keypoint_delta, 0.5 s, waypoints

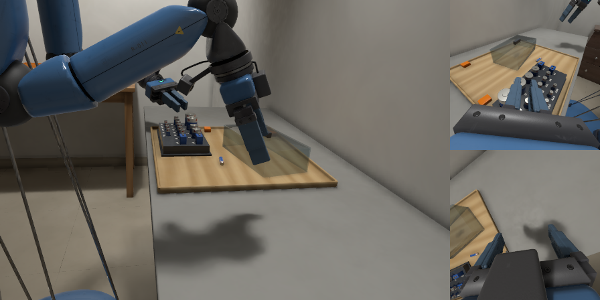R 71 183 591, 41 91 8, -7 12 -99, 94. L -122 239 1101, 69 35 -63, -70 12 -70, 19. Base. Camera 1121, 2 32 95, 100 -7 0

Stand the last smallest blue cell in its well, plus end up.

R500500500 L585444400421599536435596515 B500500500
